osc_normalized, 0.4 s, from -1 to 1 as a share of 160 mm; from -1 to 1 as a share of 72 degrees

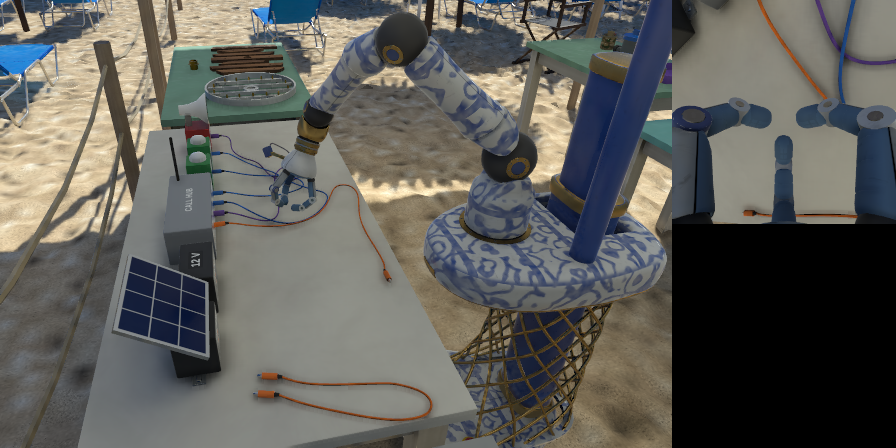R 509 -230 84, 39 21 -90, -76 -47 -44, 26, tips 0 -21 132, 18 10 132, -18 10 133. Base. Camera 638 849 735, -20 -82 -54, -97 23 1

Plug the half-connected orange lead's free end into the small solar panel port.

[-0.598, 0.094, -0.067, -0.049, 0.036, 0.429, 0.64, 0.000, 0.000, 0.000, 0.000, 0.000, 0.000, 0.000, 0.000, 0.000, 0.000, 0.000, 0.000]
